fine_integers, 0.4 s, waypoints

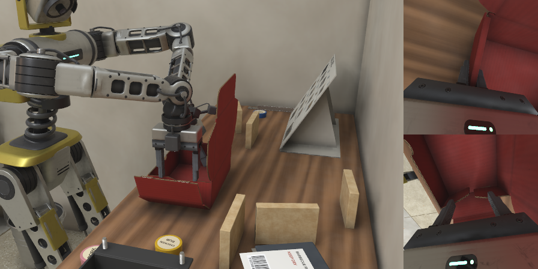R 512 -167 82, 1 1 -100, 100 9 1, 76. L 504 64 19, 46 3 -89, 9 -100 1, 10. Base. Camera 869 -1008 515, -31 89 -34, 94 33 0
51168,-16733,8231,21220,23156,214,7590,50450,6440,1903,-30380,-1448,-7443,984,0,0,0

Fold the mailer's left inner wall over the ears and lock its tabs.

51621,-16782,7930,21249,23187,91,7766,50879,6383,1563,-30396,-1452,-7405,858,6,-4,-5
